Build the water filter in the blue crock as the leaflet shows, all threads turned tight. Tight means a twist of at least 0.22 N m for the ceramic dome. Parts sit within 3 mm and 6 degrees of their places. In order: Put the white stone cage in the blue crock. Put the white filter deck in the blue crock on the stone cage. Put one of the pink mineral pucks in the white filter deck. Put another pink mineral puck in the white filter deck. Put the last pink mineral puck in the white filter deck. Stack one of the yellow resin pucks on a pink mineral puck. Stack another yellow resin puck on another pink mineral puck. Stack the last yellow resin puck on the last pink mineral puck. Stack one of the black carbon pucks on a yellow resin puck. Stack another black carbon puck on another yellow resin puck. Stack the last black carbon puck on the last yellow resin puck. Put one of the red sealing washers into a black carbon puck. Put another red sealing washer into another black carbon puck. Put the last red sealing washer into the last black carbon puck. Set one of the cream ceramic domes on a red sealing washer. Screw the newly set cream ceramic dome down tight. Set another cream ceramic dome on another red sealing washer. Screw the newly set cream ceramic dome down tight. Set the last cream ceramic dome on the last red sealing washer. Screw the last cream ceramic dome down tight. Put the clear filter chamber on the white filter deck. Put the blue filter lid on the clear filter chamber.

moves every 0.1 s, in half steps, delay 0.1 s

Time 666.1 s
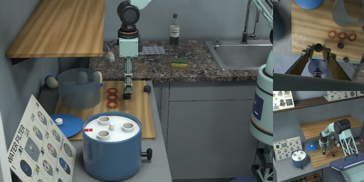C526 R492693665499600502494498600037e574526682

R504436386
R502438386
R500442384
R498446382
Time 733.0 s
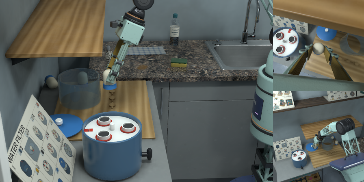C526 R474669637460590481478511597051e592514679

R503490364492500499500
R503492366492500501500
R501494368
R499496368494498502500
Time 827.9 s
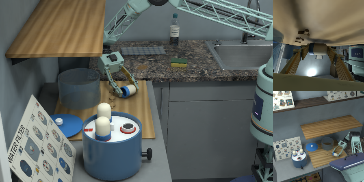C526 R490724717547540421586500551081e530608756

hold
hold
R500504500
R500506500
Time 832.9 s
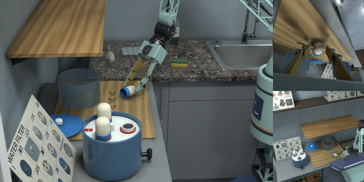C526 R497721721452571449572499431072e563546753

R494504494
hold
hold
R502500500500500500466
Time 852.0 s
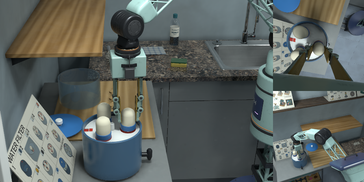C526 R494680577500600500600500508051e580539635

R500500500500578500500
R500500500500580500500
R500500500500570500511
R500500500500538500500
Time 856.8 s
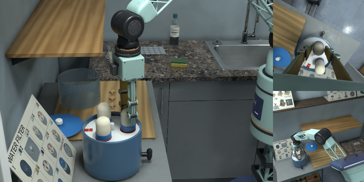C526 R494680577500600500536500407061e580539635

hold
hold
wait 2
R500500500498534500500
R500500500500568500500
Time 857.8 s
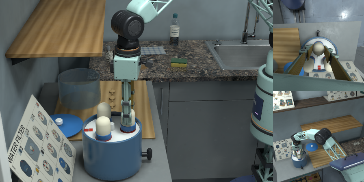C526 R494680577500600500481500402052e580539635

R500500500500578502500
R500500500500578500500
R500500500500578500500
R500500502500580500500
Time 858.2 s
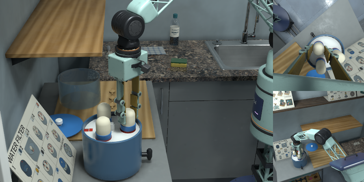C526 R494680577500600500433500425052e580539635

R500500500500580500500
R500500502500578500500
R500500500500578500500
R500500502500580500500
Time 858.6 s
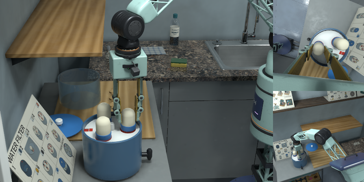C526 R494680577500600500403500477052e580539635

R500500500500578500500
R500500500500578500500
R500500500500578500500
R500500500500580500500
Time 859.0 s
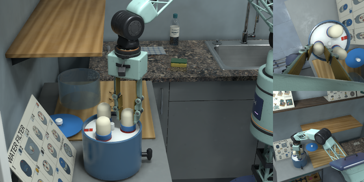C526 R494680577500600500407500537052e580539635

R500500500500580500500
R500500500500578500500
R500500500500578500500
R500500500500578500500
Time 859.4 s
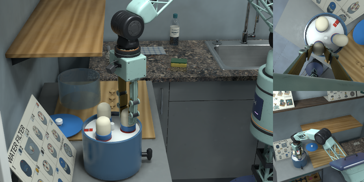C526 R494680577500600500452500588052e580539635

R500500500500578500500
R500500500500580500500
R500500500500580500500
R500500500500578500500
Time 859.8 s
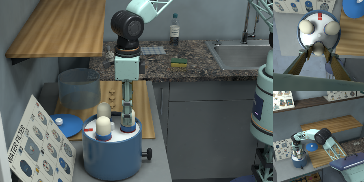C526 R494680577500600500512500599052e580539635

R500500500500578500500
R500500500500578500500
R500500500500578500500
R500500498500580500500
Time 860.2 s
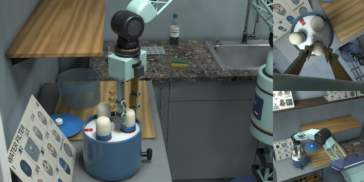C526 R494680577500600500567500575052e580539635

R500500498500580500500
R500500500500578500500
R500500500500578500500
R500500500500578500500
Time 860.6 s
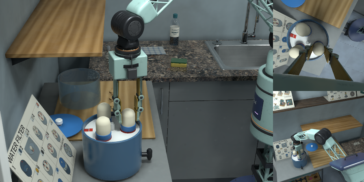C526 R494680577500600500597500523052e580539635

R500500500500580500500
R500500500500580500500
R500500500500578500500
R500500500500568500511
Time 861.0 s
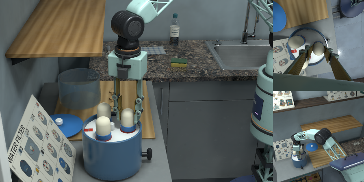C526 R494680577500600500593500462052e580539635

R500500500500538500500
hold
hold
hold
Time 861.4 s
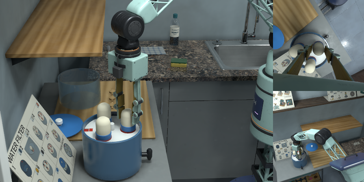C526 R494680577500600500576500435063e580539635

hold
R500500500500490500500
R500500500500460500500
R500500500500432500500
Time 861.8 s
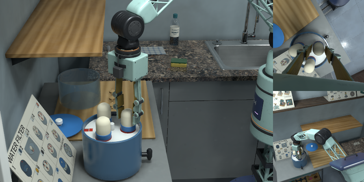C526 R494680577500600500580500441063e580539635

R500500500500422500500
R500500500500420500500
R500500500500420498500
R500500500500420498500
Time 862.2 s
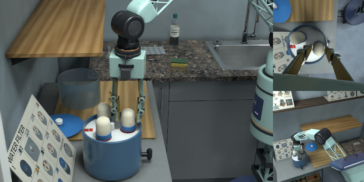C526 R494680577500600500599500489063e580539635

R498500500500422500500
R500500500500422500500
R500500500500422500500
R500502500500422500500
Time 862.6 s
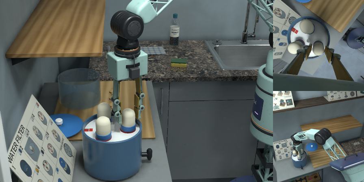C526 R494680577501600500584499555063e580539635

R500500500500422500500
R500500500500422500500
R500500500500420500500
R500500500500420500500
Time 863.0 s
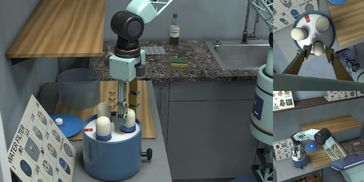C526 R494681577500600501544499590063e580539635

R500500500500422500500
R500500500500422500500
R500500500500422500500
R500500500500422500500
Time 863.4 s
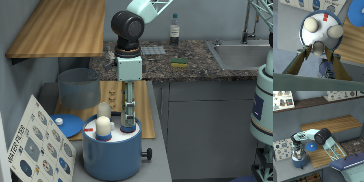C526 R494681577500600501477499597063e580539635

R500500500500422500500
R500500500500422500500
R500500500500422500500
R500500500500422500500
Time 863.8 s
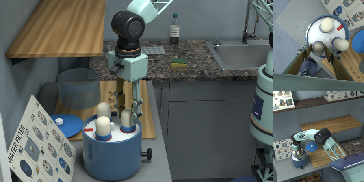C526 R494681577500600500425500566063e580539635

R500500500500420500500
R500500500500420500500
R500500500500422500500
R500498500500422500500
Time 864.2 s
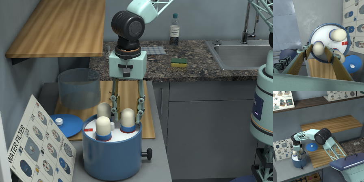C526 R494681577500600500401500511063e580539635

R500500500500422500500
R500500502500422500500
R500500500500422500500
R500500500500422500500
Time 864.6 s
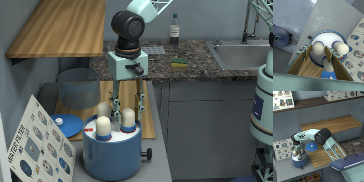C526 R494681577500600500412500452063e580539635

R500500500500422500500
R500500500500422500500
R500500500500422500500
R500500500500420500500
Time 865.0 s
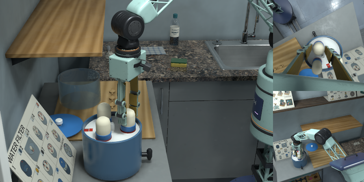C526 R494680577500600500449500414063e580539635

R500500500500420500500
R500500500500422500500
R500500500500422500500
R500500500500438500476
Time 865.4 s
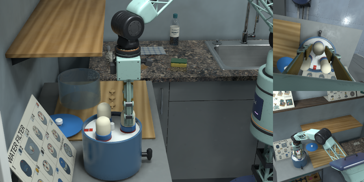C526 R494681577500600500516500401063e580539635

R500500500500470500500
hold
R500500500500500500500
hold
